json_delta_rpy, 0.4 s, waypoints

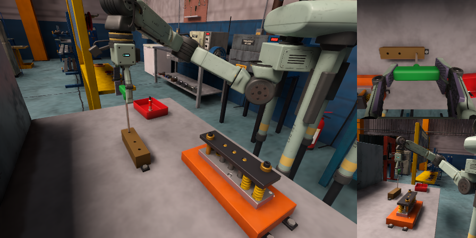R 711 236 183, 2 2 -100, 58 -81 0, 74. Base. Camera 497 738 364, 8 -89 -45, -99 -10 3

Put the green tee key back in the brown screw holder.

{"arm": {"position": {"x": 0.6, "y": -0.4, "z": -30.7}, "rotation": {"roll": 0.1, "pitch": -0.1, "yaw": -0.1}, "grip": 0.52}, "base": {"forward": 0.0, "left": -0.1, "turn_left": 0.0}}
